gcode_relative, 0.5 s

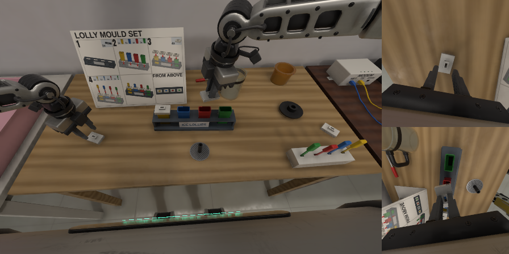R 463 -92 189, 11 11 -99, -95 -27 -13, 13. L 418 358 59, 0 0 -100, 92 -39 0, 34. Base. Head -4 57. Camera 110 -4 528, 54 -3 -84, -6 -100 0

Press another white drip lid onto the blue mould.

T1 G91 G1 X0.5 Y75.7 Z-20.3 A2.0 B-1.7 C-16.7 S0.0
T2 G91 G1 X0.0 Y0.0 Z-1.0
